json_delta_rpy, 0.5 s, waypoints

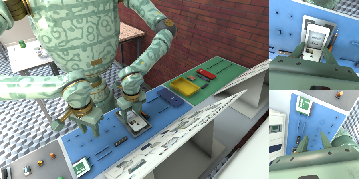R 440 -181 76, 1 0 -100, -85 -53 0, 42. L 439 5 27, 0 0 -100, 0 100 0, 64. Base. Camera 793 -236 542, -62 45 -64, 59 80 -1

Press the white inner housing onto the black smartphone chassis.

{"right": {"position": {"x": 0.0, "y": 0.1, "z": 0.1}}, "left": {"position": {"x": 0.2, "y": 0.2, "z": 5.7}, "rotation": {"roll": 0.0, "pitch": 0.1, "yaw": 0.0}, "grip": 0.63}, "base": {"forward": 0.2, "left": 0.0, "turn_left": 0.0}}
